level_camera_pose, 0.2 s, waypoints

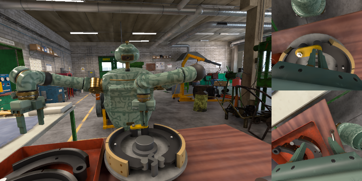R -452 205 509, -1 100 1, 9 -1 100, 74. L 34 254 606, -1 100 -2, 96 0 -28, 9. Base. Camera 358, -1 14 99, 100 4 0
R387551377499600501509499600074 L508564402499600498596500472009 B500500500

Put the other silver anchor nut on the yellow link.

L508563402500600499578499438000
